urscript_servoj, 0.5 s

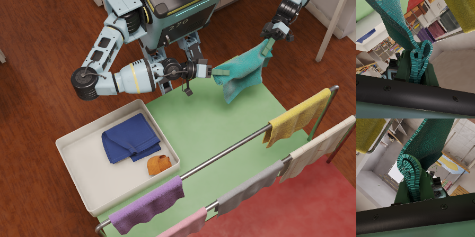R joints 112 58 -91 133 54 -19 165, 448 -48 1118, 42 86 -28, -65 7 -76, 14. L joints 120 72 -100 133 101 -11 116, 449 125 1119, 43 -86 -25, 63 9 77, 17. Torso joints 443. Base. Camera 1150 -612 2372, -44 22 -87, 51 86 -4
servoj([1.9617, 1.0087, -1.5811, 2.3265, 0.9503, -0.3370, 2.8727]) # right
rq_move(223) # right
servoj([2.0936, 1.2497, -1.7445, 2.3207, 1.7596, -0.1944, 2.0243]) # left
rq_move(215) # left
set_torso([0.443])
set_base([0.000, 0.000, 0.0000])

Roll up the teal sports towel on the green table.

servoj([1.6072, 0.9944, -1.2625, 2.3792, 0.6644, -0.4009, 2.6574]) # right
rq_move(234) # right
servoj([1.8247, 1.2865, -1.5216, 2.3714, 1.1143, -0.0942, 2.2400]) # left
rq_move(227) # left
set_base([0.000, 0.000, -0.0001])
